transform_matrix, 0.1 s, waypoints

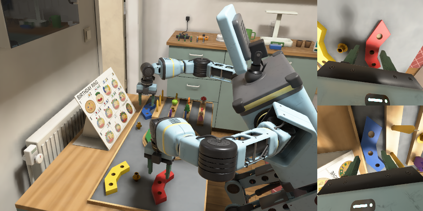R 684 -286 65, 1 1 -100, -100 -8 -1, 62. L 484 288 62, 1 1 -100, -99 17 0, 62. Base. Camera 331 1111 781, 18 -88 -45, -98 -21 3
right matrix: 0.081 -0.997 0.007 0.684 -0.997 -0.081 0.012 -0.286 -0.011 -0.008 -1.000 0.065; gripper: 0.062
left matrix: -0.167 -0.986 0.006 0.484 -0.986 0.167 0.008 0.288 -0.009 -0.005 -1.000 0.062; gripper: 0.062
base: 0.000 0.000 0.000

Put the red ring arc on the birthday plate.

right matrix: 0.090 -0.996 0.000 0.684 -0.996 -0.090 0.013 -0.286 -0.013 -0.001 -1.000 0.065
left matrix: -0.055 -0.998 -0.003 0.478 -0.998 0.055 0.012 0.305 -0.012 0.004 -1.000 0.060
